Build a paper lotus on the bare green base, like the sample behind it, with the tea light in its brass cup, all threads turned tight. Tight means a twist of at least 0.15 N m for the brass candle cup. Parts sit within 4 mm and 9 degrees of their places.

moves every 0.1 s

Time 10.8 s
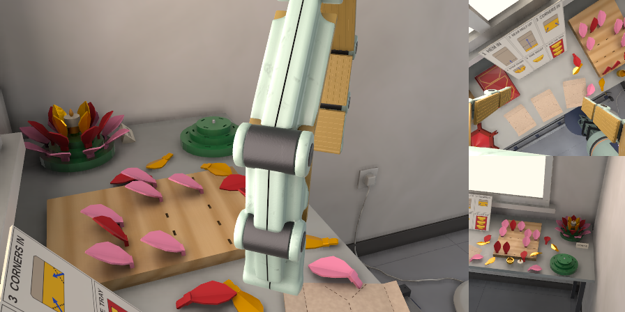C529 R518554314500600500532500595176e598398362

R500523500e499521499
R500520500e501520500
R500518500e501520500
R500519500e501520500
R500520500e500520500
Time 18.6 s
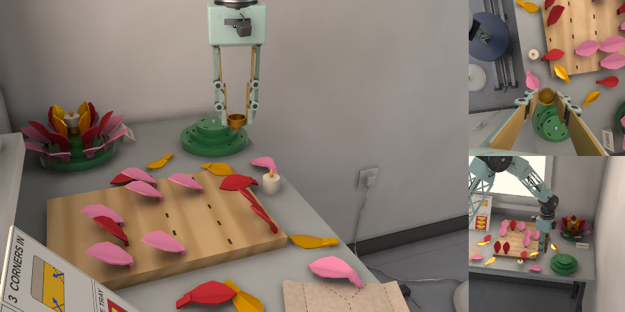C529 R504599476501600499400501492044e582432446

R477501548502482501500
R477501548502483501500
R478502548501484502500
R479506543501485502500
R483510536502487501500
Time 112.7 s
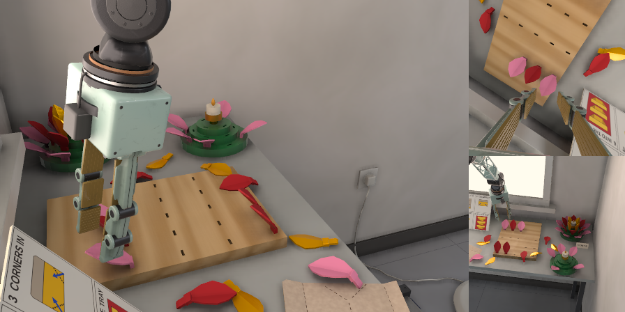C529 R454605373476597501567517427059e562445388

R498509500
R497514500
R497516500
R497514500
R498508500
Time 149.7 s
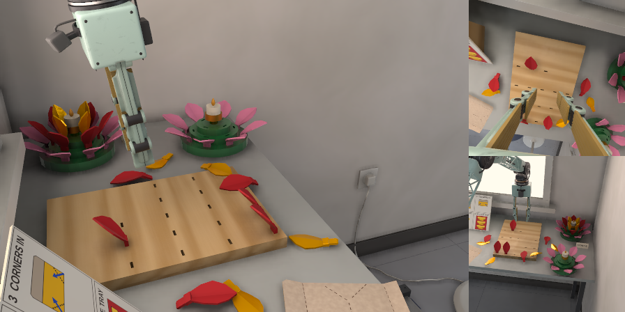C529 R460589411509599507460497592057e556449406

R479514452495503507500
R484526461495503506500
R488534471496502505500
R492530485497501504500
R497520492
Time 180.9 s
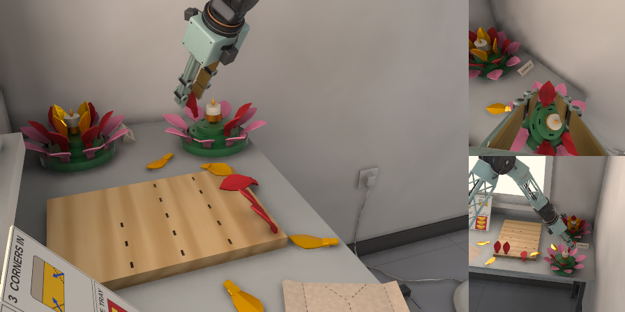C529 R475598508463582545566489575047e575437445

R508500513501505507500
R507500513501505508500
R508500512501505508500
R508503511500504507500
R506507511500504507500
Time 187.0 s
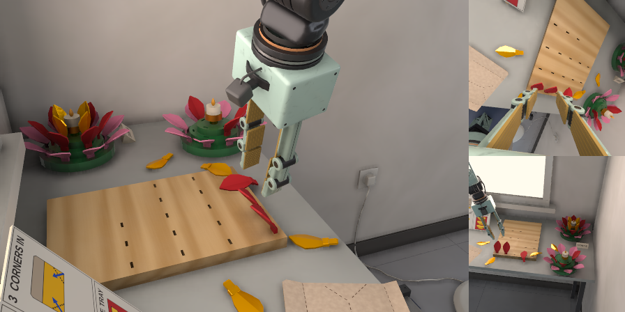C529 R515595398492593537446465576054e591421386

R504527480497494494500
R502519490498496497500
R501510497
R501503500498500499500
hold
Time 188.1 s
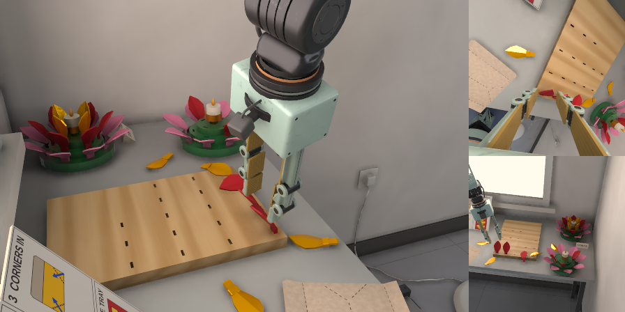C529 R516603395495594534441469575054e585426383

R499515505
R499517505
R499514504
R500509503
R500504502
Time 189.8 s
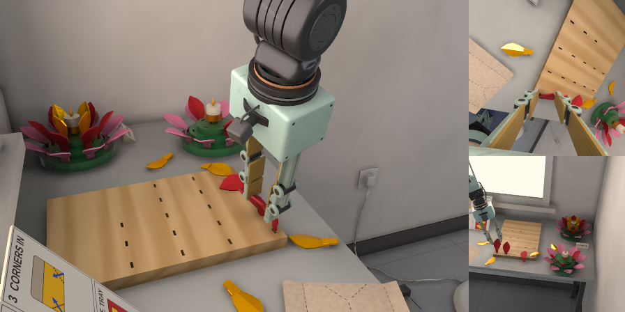C529 R516604397495594534441469575045e584427384

R500487500
R500493500
hold
hold
hold
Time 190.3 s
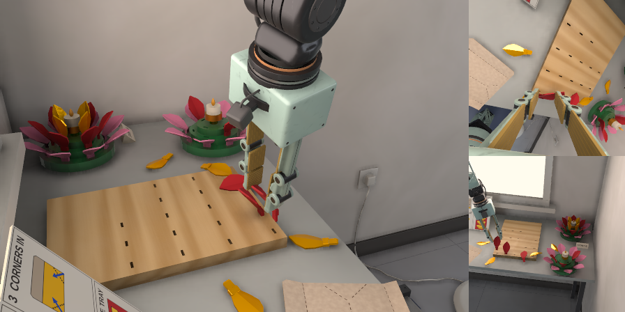C529 R516600397495594534441470575045e587425385

hold
R499494502
R498487505
R495478513
R490475522500501500500
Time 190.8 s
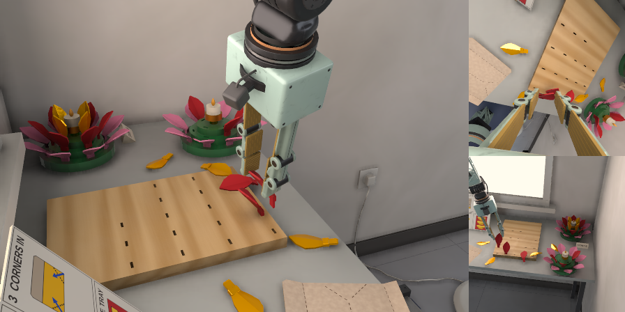C529 R514593401495594534441470575045e590422388

R485480534500502500500
R481490543500502501500
R480498547501502501500
R480500547501502501500
R479500547501502501500
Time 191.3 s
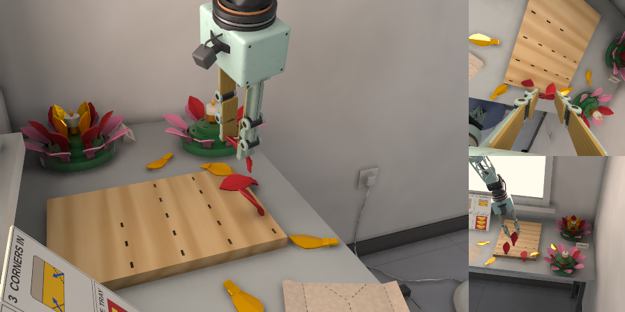C529 R503589425496594533444471578045e588422401

R479500548501502501500
R479501547502502501500
R480501547502502502500
R480500548502502502500
R480500548
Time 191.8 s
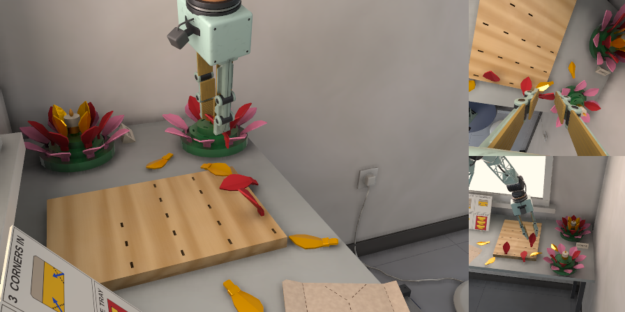C529 R492589451497594533448471580045e580427415

R479501548501502501500
R480500547501502502500
R479501547502502502500
R479500547502502502500
R479501547502502501500
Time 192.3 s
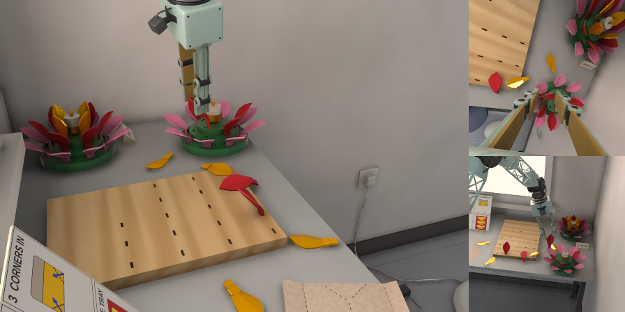C529 R480589477498595532451471583045e573434429

R479501548502502501500
R479502548502501502500
R480503546502501502500
R486515533501501502500
R492527518
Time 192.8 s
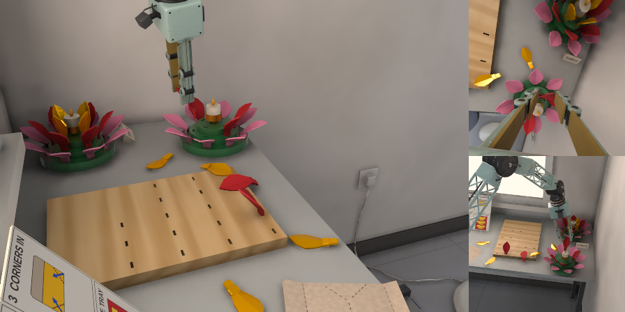C529 R471593499499595531454472584045e565445442

R496525507
R498517501
R500509499502500501500
hold
hold
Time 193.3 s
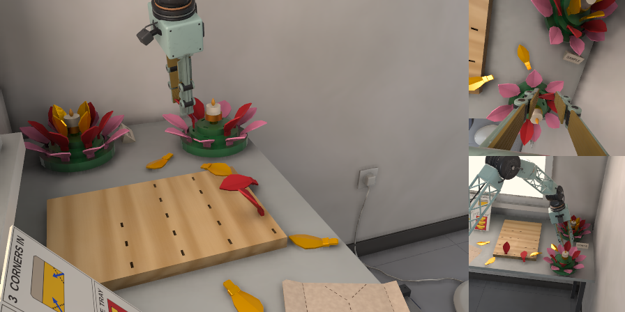C529 R470600500498594533454469584045e562449444

hold
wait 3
R500503500
R500506500
R500507500
R500506500
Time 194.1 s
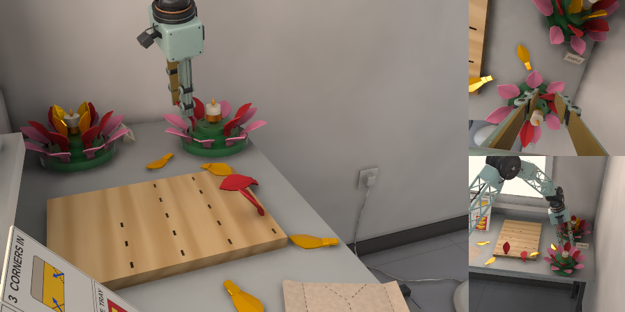C529 R470602500498594533454469584045e561449444

R500506499
R500508500
R500507500
R500506500
R500503500
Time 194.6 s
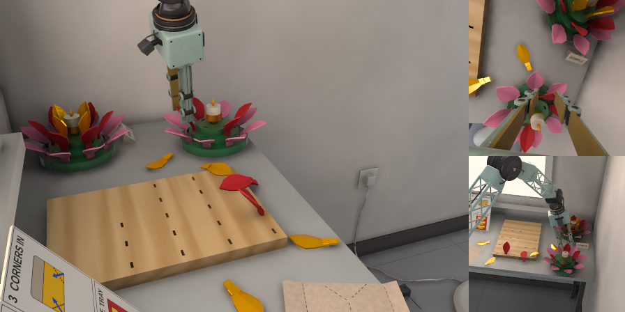C529 R470605500498594533454469584045e560451444

R500502500
hold
hold
hold
R500500500500500500506
hold
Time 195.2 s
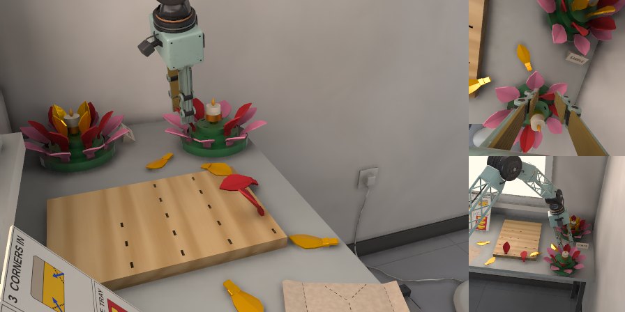C529 R470606500498594533454469584045e559451444

hold
hold
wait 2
R500493498
R501485495
R502474489500502501500
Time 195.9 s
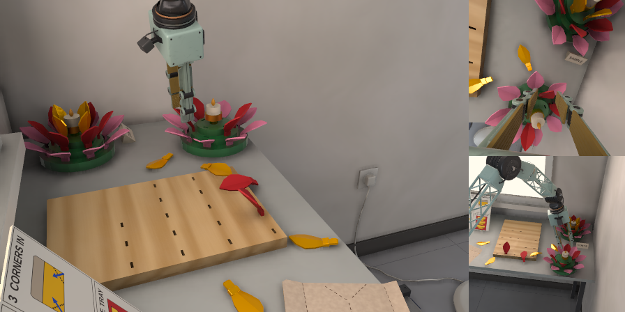C529 R470604499498594533454469584051e561449443

R503470485499505501500
R505478483498510503500
R507493484498515505500
R508501484498518505500
R507500484497518505500
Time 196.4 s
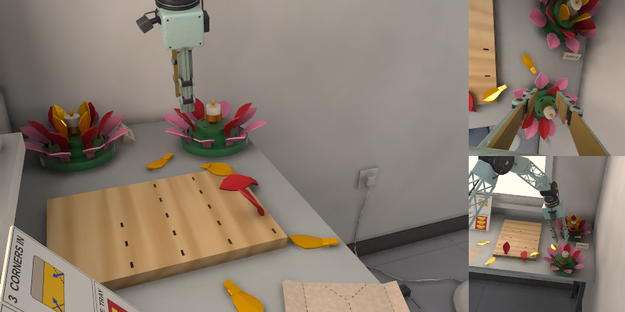C529 R473594490497595532476468592051e567442438

R507501484497517505500
R508500484497517505503
R509500483497518504500
R509500484497518504500
R507501485497517504500
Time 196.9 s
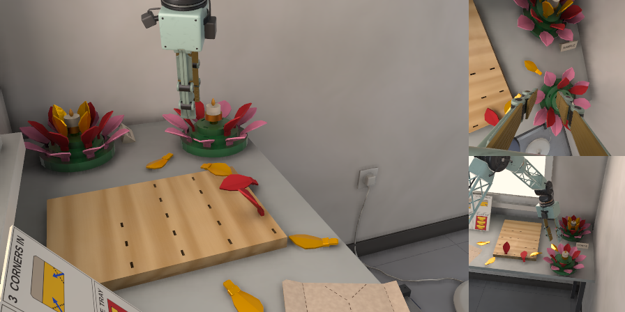C529 R478594481498596528511472595054e569439435

R508500484497517504500
R508500484497517504500
R508499484497517504500
R508500484497518504500
R508500484497518504503
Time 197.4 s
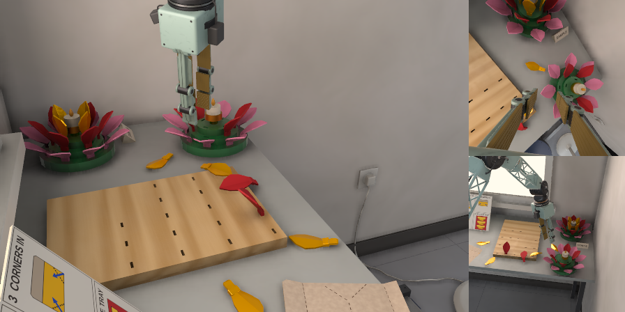C529 R482594472498597525545479587054e572436431

R507500484497517504500
R508501484497517503500
R508500484497518503500
R508499484497518503500
R508500484497518503500
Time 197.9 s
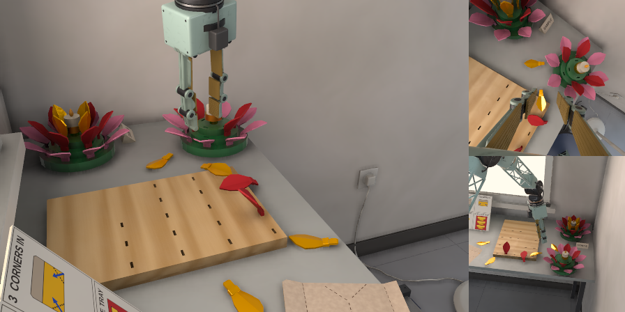C529 R487594463498598521573487567057e575433428

R508501484497518503500
R508500485497517503500
R508500485497517503500
R507500484497518503500
R507500484497518503500
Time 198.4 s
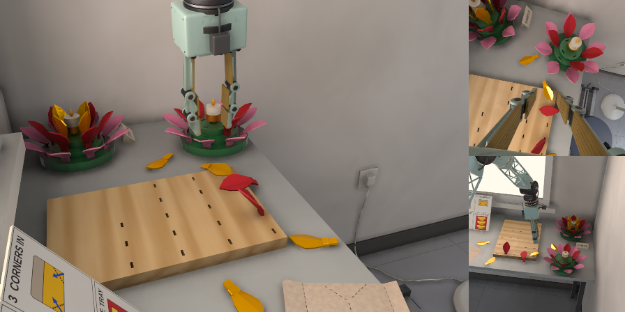C529 R491594455498598517592495538057e578430425

R508500484497517502500
R508500485497517502500
R507500485497518502500
R508500485497518502500
R508500485497518502500
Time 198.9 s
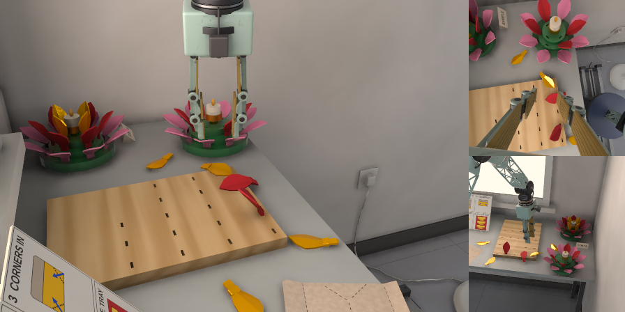C529 R495594447499599514600500508057e580428422

R507499485497518502500
R507500485497518501500
R507501485497517501500
R508500485498517501500
R508500485498518501500
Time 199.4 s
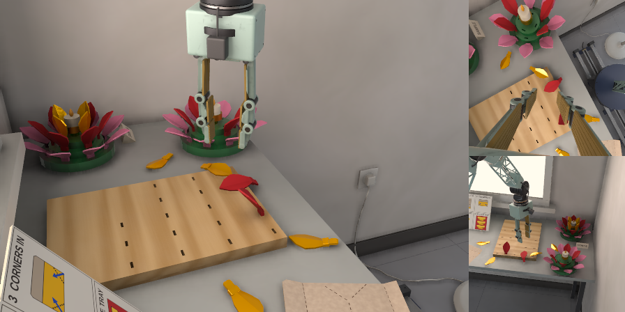C529 R500594438499600510595504470057e583426419

R507500485497518501500
R507500485497518501500
R507500485497518501500
R507500485497518501500
R508499486497518500500
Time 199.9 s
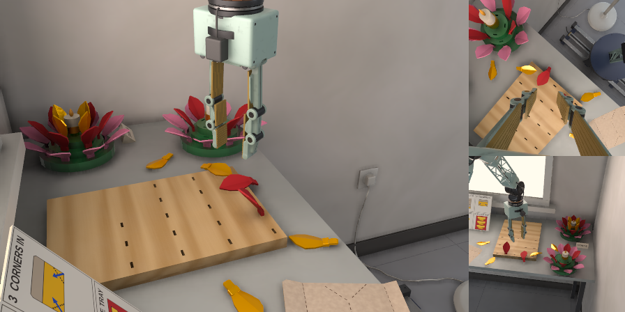C529 R504594429499600506579504439057e586424417

R508500485497518500500
R508501485498518500500
R508500484498518500500
R507500484497518500500
R507502485497517500500
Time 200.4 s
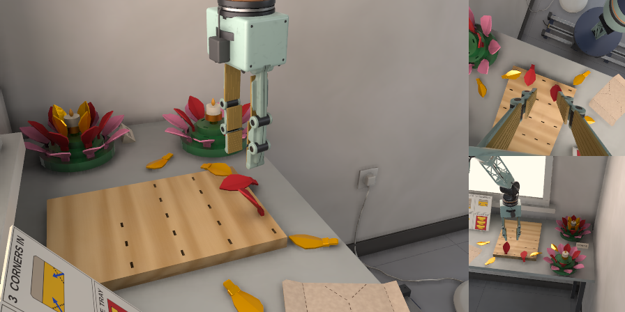C529 R508594421500600502552502415057e588422414

R508513485498515500500
R507523485498512500500
R505525489498506500500
R503517494499502500500
R501508498
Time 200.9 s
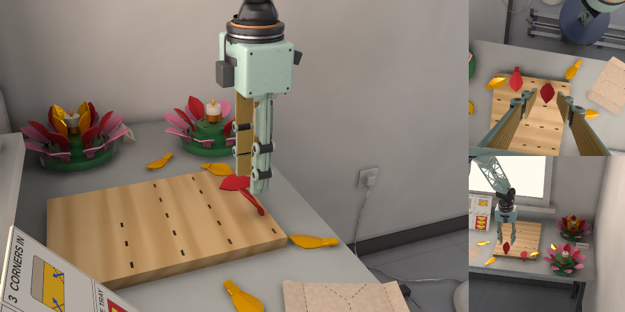C529 R511604415500600500536500407057e583425411

hold
R501500500
hold
R500500500
hold
hold
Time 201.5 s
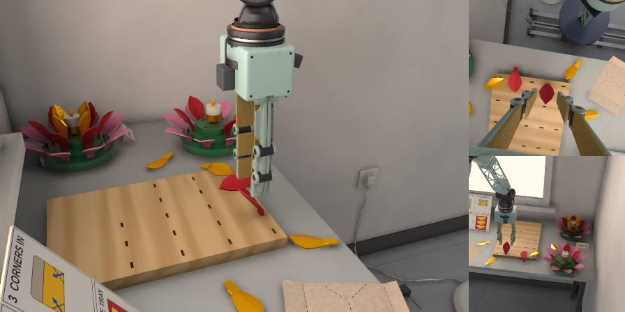C529 R512604414500600500536500407057e583425412

R500505500
R500510500
R500516500
R500518500
R500515500
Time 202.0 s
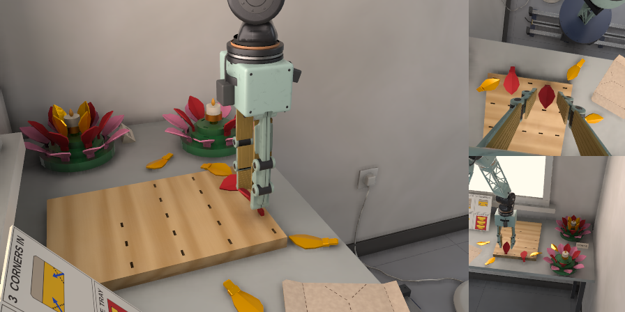C529 R512611414500600500536500407057e578429412

R500509500
R500504500
hold
hold
R500500500500500500490
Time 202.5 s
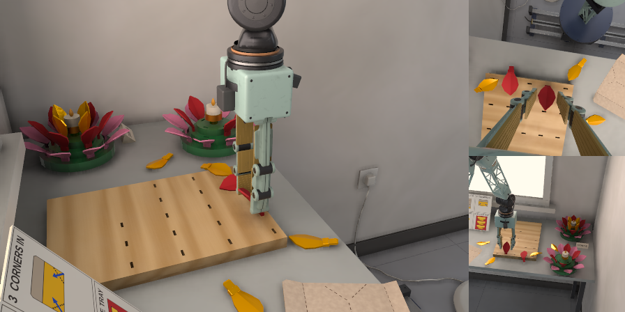C529 R512613414500600500536500407057e577430412

hold
hold
hold
R500497500
R500493500
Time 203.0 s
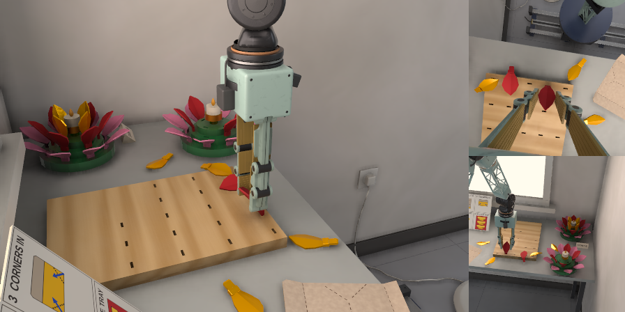C529 R512612414500600500536500407047e577430412

R500487500
R500482500
R500481500
R500484500
R500491500
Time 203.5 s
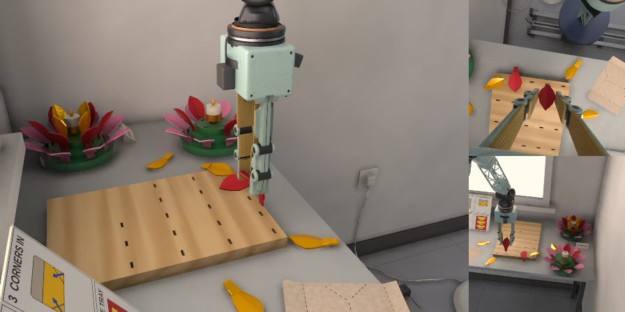C529 R512603414500600500536500407047e583425412

R500496500
hold
hold
R500494502500499500500
R498487505500498500500
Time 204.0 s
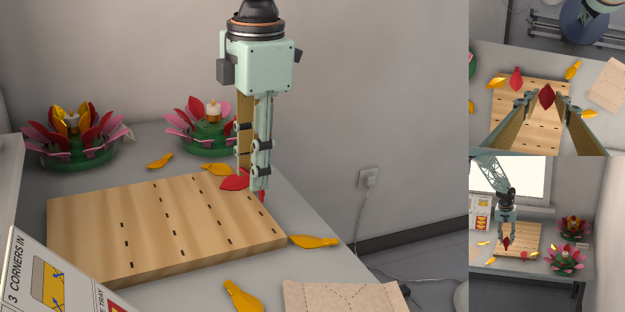C529 R512601415500600500537500407047e584424412

R495477514500495500500
R491474524500491500500
R487481536499487500500
R484492545499485500500
R482499550500484500500
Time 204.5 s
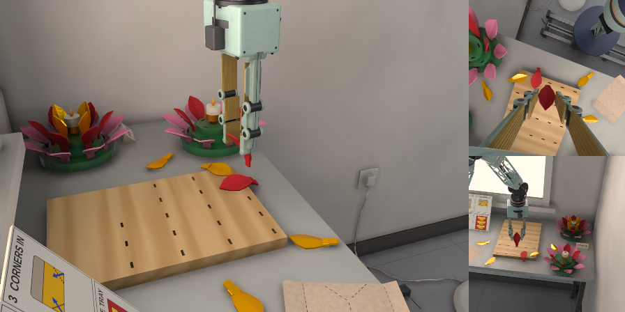C529 R505592433500600498556499417047e588423420

R482499550500484500500
R482501550500484501500
R482501551501484501500
R482501550501484501500
R482502550501483501500
